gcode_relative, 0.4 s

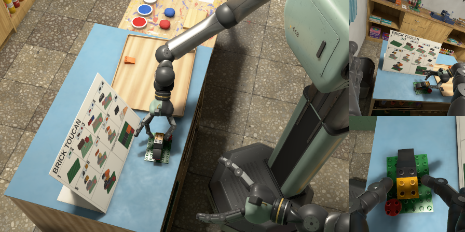R 535 -120 863, 29 59 -75, 90 -44 0, 40, tips 0 -29 145, 23 85 141, 0 28 147, -23 85 141. L 510 288 1266, 70 -67 -24, -61 -74 26, 126, tips 0 76 145, 23 -74 147, 0 -74 147, -23 -74 147. Base. Camera 733 586 2166, -18 -50 -85, -95 32 2

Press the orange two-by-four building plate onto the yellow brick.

T1 G91 G1 X-0.5 Y0.5 Z29.7 A0.0 B0.0 C0.0 S45.7
T1 M100 (thumb) 0.0 2.7 -0.1
T1 M100 (index) 0.0 8.2 -5.7
T1 M100 (middle) 0.0 -1.5 -0.2
T1 M100 (ring) 0.0 10.4 -7.5
